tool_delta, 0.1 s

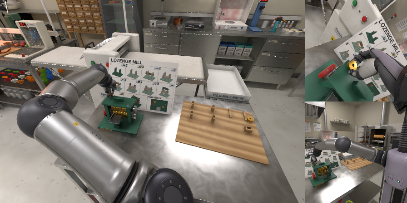R -222 439 581, -1 100 -2, 5 2 100, 19, tips 10 23 104, 20 55 104, 5 53 103, -8 34 52. Base. Head -78 40. Camera 598, 0 64 77, 100 0 0

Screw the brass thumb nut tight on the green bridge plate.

R501502499499500543484t507538481i497481493m499486494r500500499 B500500500
